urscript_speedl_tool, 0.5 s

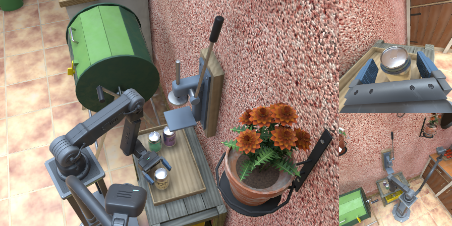R -76 1496 728, 66 18 -73, -74 0 -67, 94. Camera 1593, -2 81 58, 100 2 0

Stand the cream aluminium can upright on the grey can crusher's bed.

speedl(in_tool([-0.018, 0.001, 0.030, 0.00, 0.02, 0.01]), a=5)
rq_move(79)
